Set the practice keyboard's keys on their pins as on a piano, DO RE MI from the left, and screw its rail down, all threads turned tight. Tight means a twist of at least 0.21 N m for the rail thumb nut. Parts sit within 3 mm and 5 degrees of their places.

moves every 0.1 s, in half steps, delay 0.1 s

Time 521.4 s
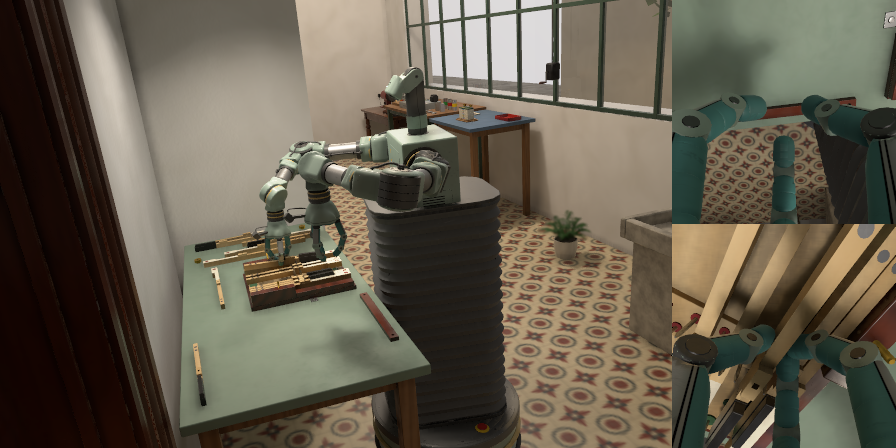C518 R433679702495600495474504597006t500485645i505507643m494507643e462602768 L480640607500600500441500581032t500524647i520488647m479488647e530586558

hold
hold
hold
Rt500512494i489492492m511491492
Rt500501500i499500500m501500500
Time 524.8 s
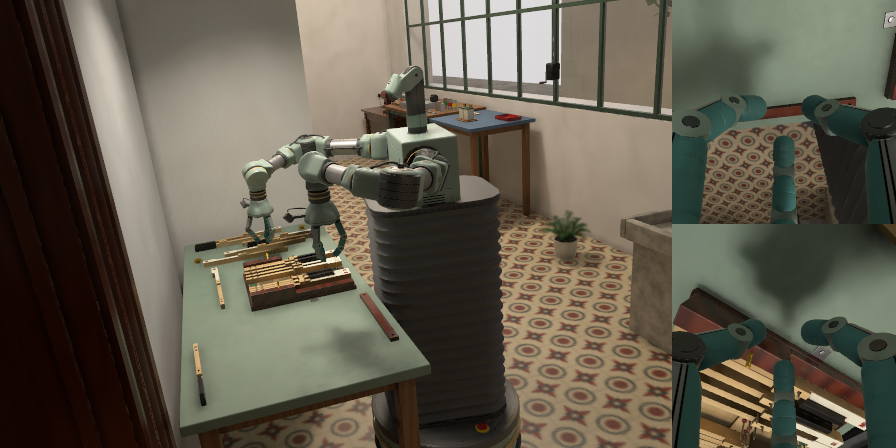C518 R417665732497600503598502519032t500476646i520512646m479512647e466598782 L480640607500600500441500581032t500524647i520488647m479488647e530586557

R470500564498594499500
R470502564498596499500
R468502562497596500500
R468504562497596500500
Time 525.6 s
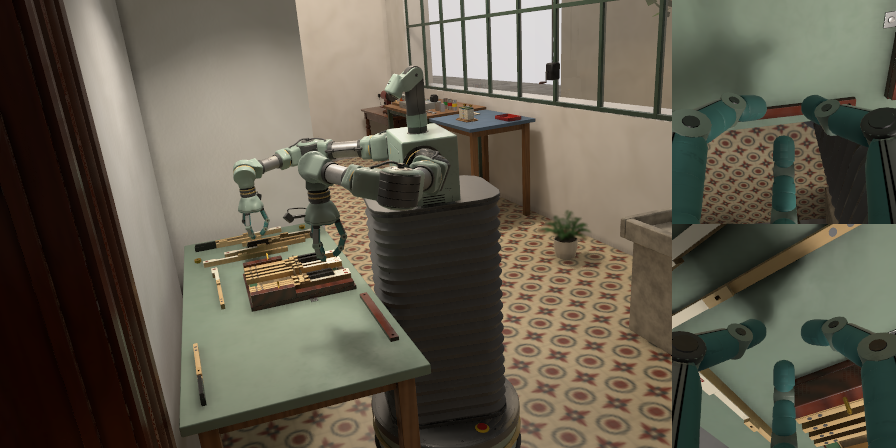C518 R406667751501600501568500427032t500476646i520512646m479512647e467602786 L480640607500600500441500581032t500524647i520488647m479488647e530586557

R475538555499586502500
R481544541499564502500
R491542526500540503500
R498530512500518503500
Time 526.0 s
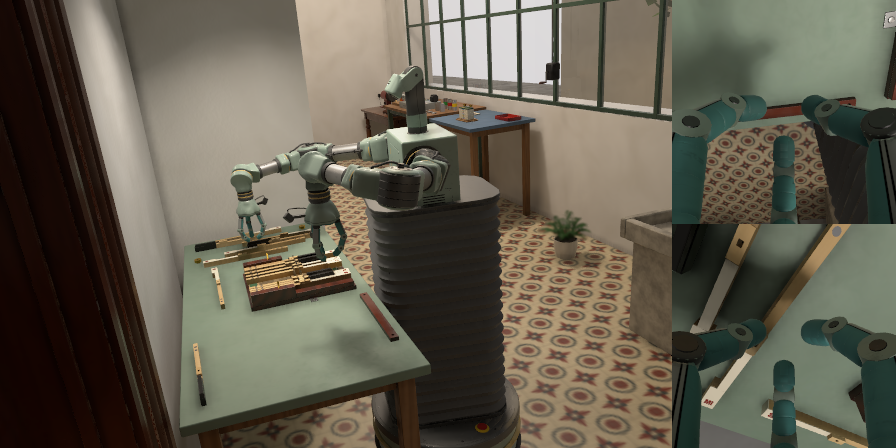C518 R402674759501600500529500404032t500476646i520512646m479512647e467607785 L480640607500600500441500581032t500524647i520488647m479488647e530586557

hold
hold
R503498503500500500500
hold
hold
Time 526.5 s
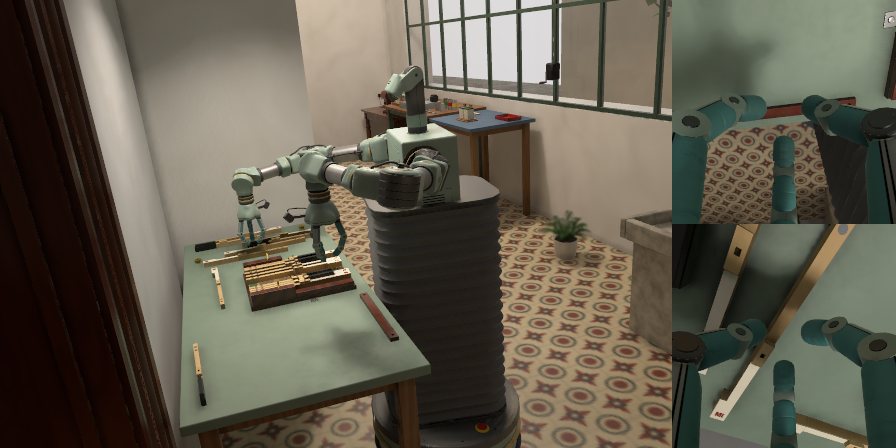C518 R402677760500600500524500403032t500476646i520512646m479512647e468610786 L480640607500600500441500581032t500524647i520488647m479488647e530586557

hold
R504512495
R505530491
R505556488e495542478
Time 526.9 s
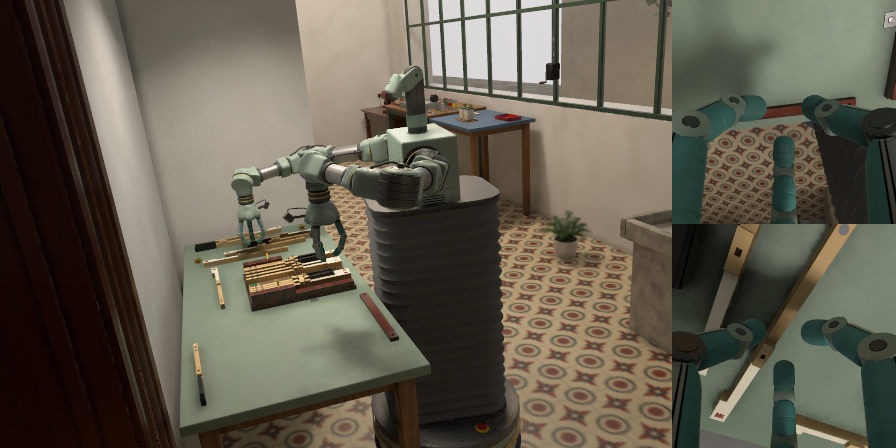C518 R402677760500600500524500403032t500476646i520512646m479512647e468610785 L480640607500600500441500581032t500524647i520488647m479488647e530586557

R505570491e495550475
R505564494e498548477
R504548498
R503526500
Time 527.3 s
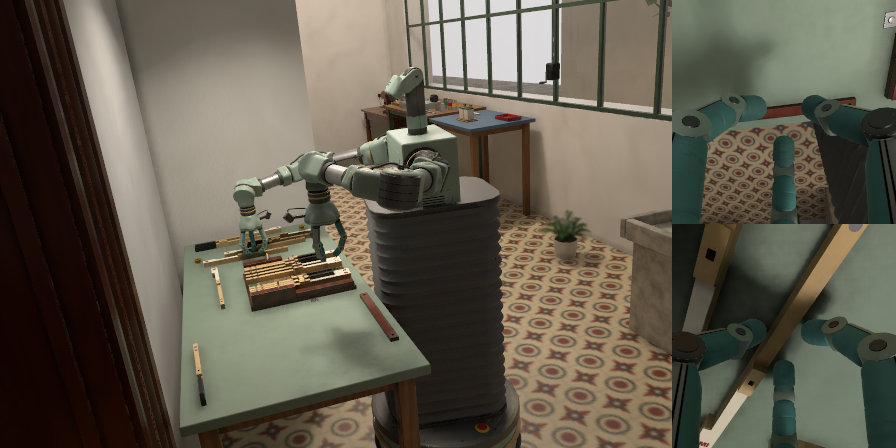C518 R402689758500600500524500403032t500476646i520512646m479512647e468618783 L480640607500600500441500581032t500524647i520488647m479488647e530586557

hold
hold
Rt500504500i497498500m504498500
Rt500511500i491494500m511494500
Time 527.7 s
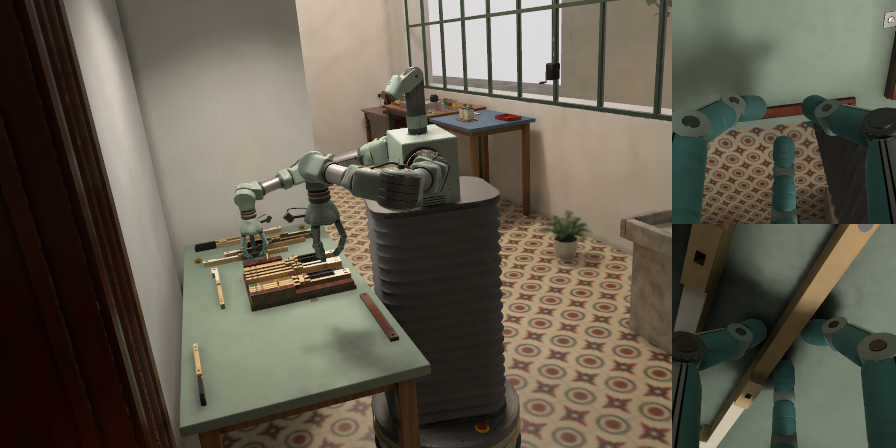C518 R402691758500600500524500403032t500476646i520512646m479512647e468619782 L480640607500600500441500581032t500524647i520488647m479488647e530586557

Rt500507498i492495497m509495496
Rt500502500i499499500m502499499
Rt500501500i497498500m501499500
Rt500514494i487492493m513491494
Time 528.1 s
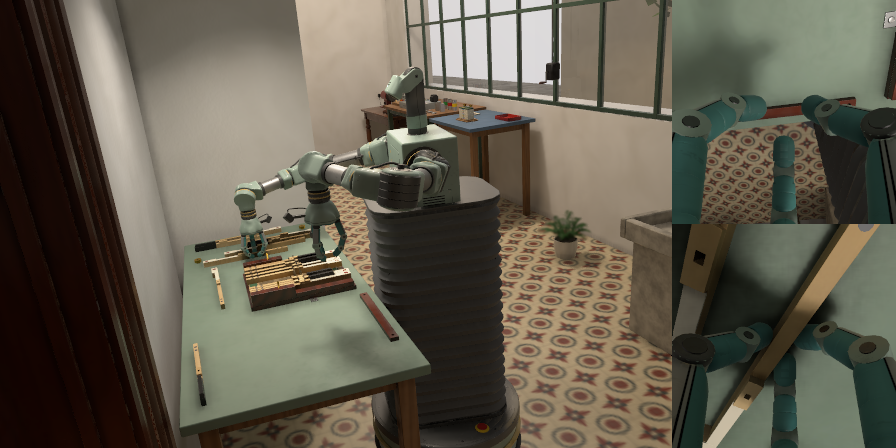C518 R402691758500600500524500403019t500482647i514509646m486509646e468619782 L480640607500600500441500581032t500524647i520488647m479488647e530586557

Rt500524487i473484481m527484481
Rt500529482i469481473m532480473
R504494501i479482481m522482480
R504478501t500526484i478483480m523483479
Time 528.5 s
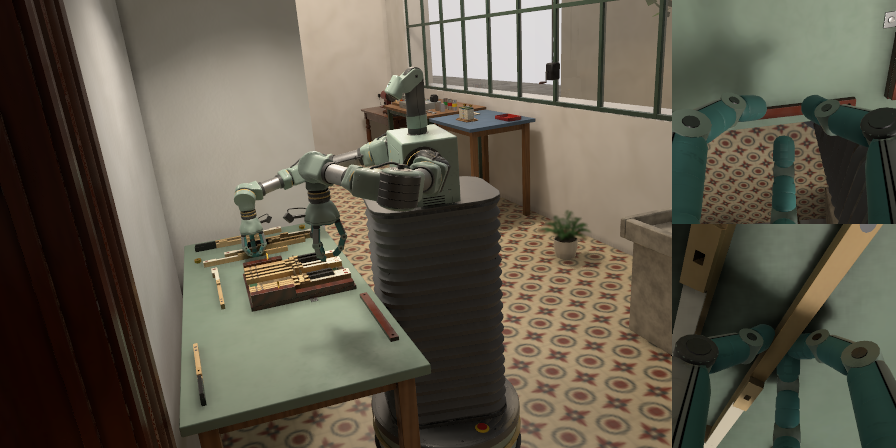C518 R402691758500600500524500403006t500484646i505507642m495507643e468619782 L480640607500600500441500581032t500524647i520488647m479488647e530586557

R504458501i479483481m522483480
R502442501t500525485m522483481
R502438501i479484482
R503454500m521483481
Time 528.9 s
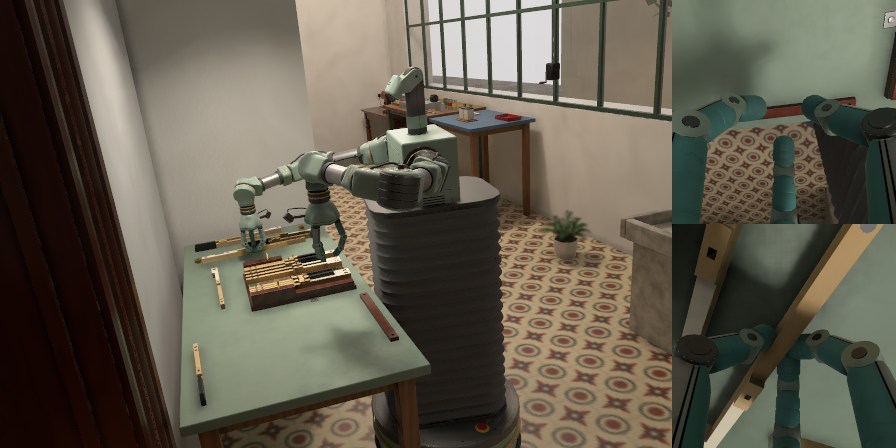C518 R402685758500600500524500403006t500485646i505507642m495507643e468616784 L480640607500600500441500581032t500524647i520488647m479488647e530586557

R504474501i480484482
Rt500524486i480484483m521484482
hold
hold
R502474501m520484482
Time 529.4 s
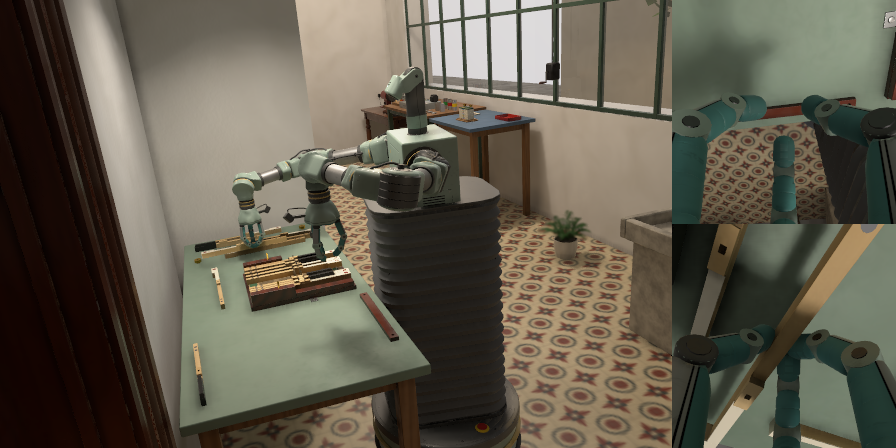C518 R402681758500600500524500403007t500485646i505508643m495507643e468613785 L480640607500600500441500581032t500524647i520488647m479488647e530586557

R504448498500494500500i481484483
R509418487500474500500t500523486
R517408470500452500500m520484483
R526422451500432500500
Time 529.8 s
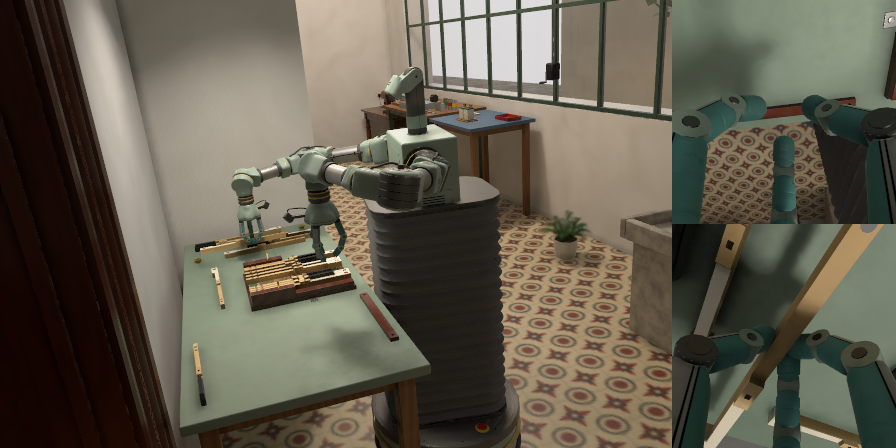C518 R402675758500600500528500404007t500484646i505507643m495507643e467610785 L480640607500600500441500581032t500524647i520488647m479488647e530586557

R532446438502422501500m520484482
R535472428503416500500t500524486
R536488423503414500500
R538494422501414498500i480484483
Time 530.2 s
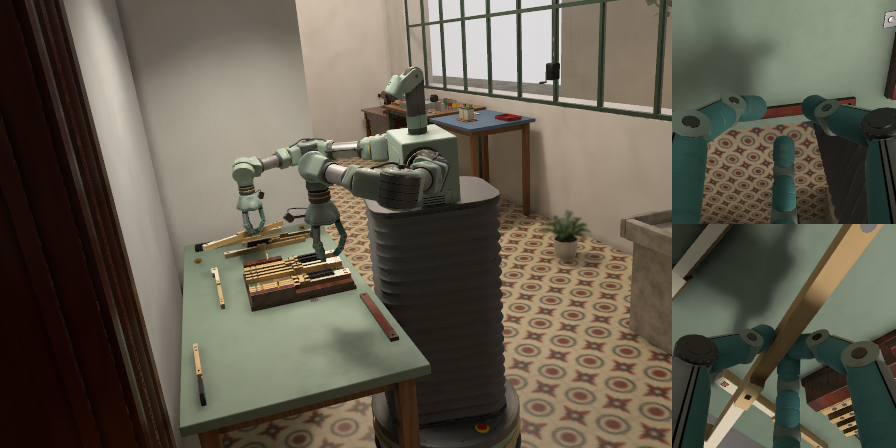C518 R406665749500600501563501423007t500484646i505507643m495507643e467602785 L480640607500600500441500581032t500524647i520488647m479488647e530586557

R539496423500416500500
R539496423500416500500
R538498425499416502500
R538498425500416500500i481484483
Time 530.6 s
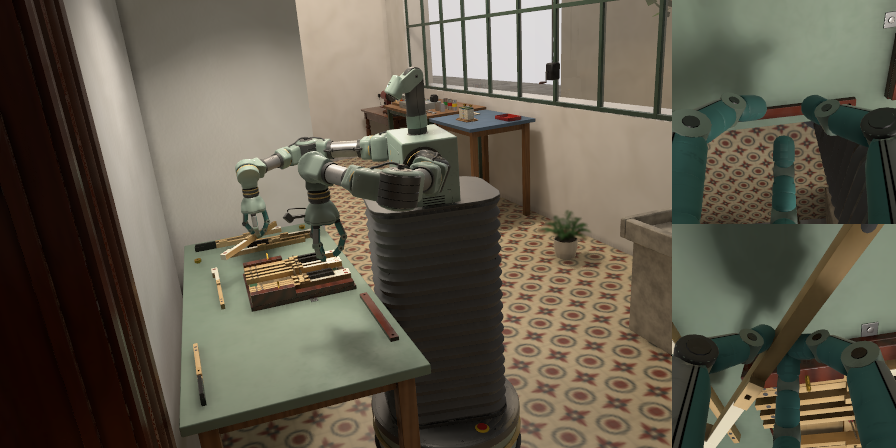C518 R412664736499600501592501461007t500485646i505508643m495507643e466600782 L480640607500600500441500581032t500524647i520488647m479488647e530586557

R539498423499416502500
R539496423500416500500
R539498423499416502500
R538496425500416503500
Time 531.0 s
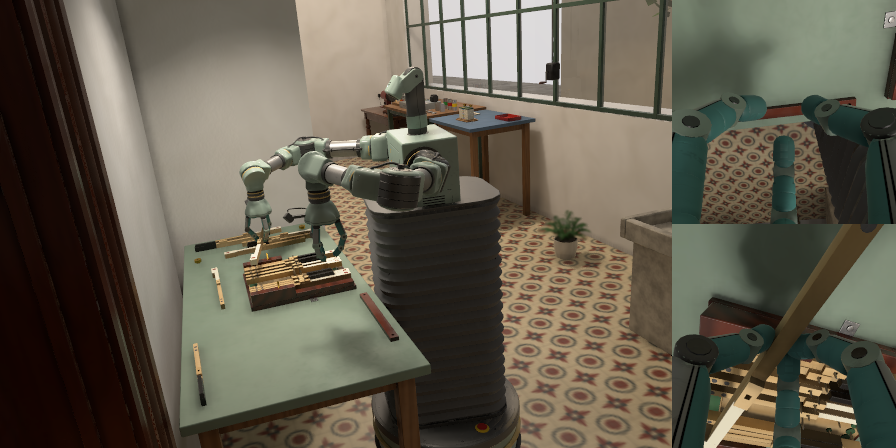C518 R418664723498600501600502508007t500485646i505508643m495507643e464599777 L480640607500600500441500581032t500524647i520488647m479488647e530586557

R538498425500416503500
R538496425499416502500
R538498425500416500500
R536496423499416502500
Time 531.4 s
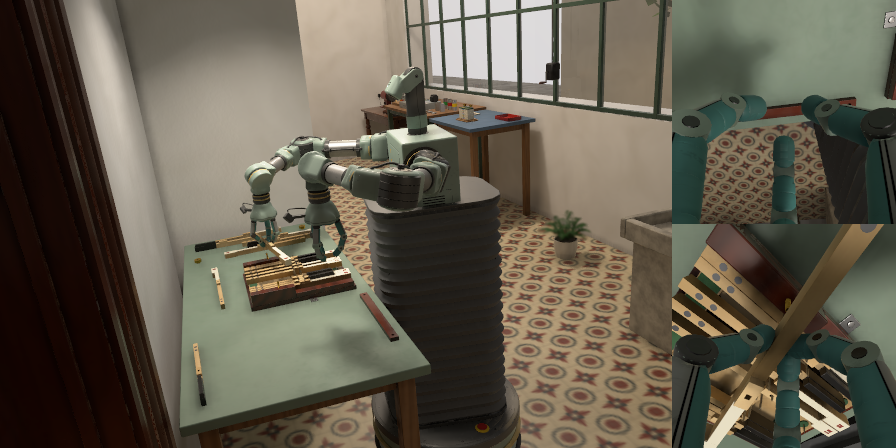C518 R424664710497600500585502553007t500485646i505508643m495507643e462597770 L480640607500600500441500581032t500524647i520488647m479488647e530586557

R538498425499416502500
R538496425499416502500
R538498425499416502500
R536496426499416502500
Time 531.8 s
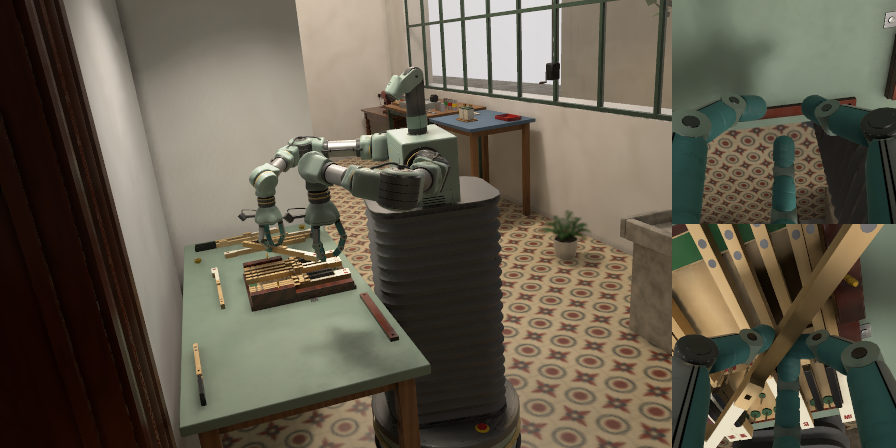C518 R430664697497600498551503586007t500485646i505508643m495507643e461596762 L480640607500600500441500581032t500524647i520488647m479488647e530586558

R538498425499416502500e495502435
R539498420499416502500e497502432
R541506414497418500500e498512425
R538526422497436500500
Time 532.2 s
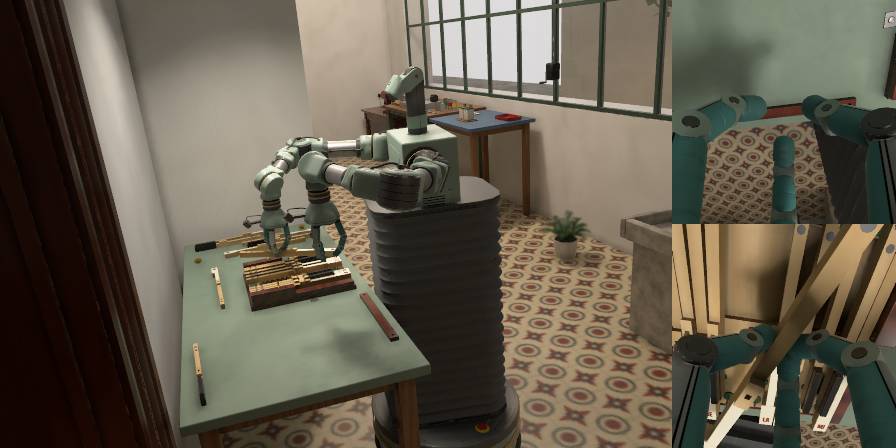C518 R435664685497600497506503600007t500485646i505508643m495507643e460595753 L480640607500600500441500581032t500524647i520488647m479488647e530586558

R532546435498458499500
R522554461500478500500
R513546482
R505528497
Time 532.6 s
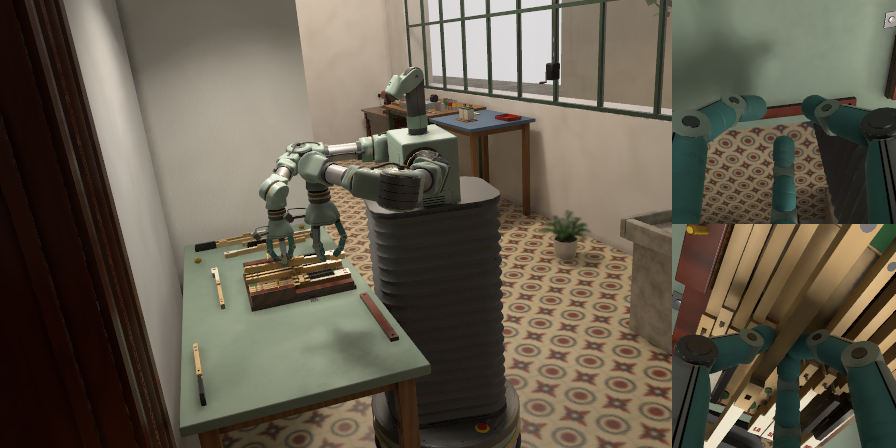C518 R441671673499600496476504597007t500485646i505507643m495507643e461599742 L480640607500600500441500581032t500524647i520488647m479488647e529586558

hold
hold
hold
hold
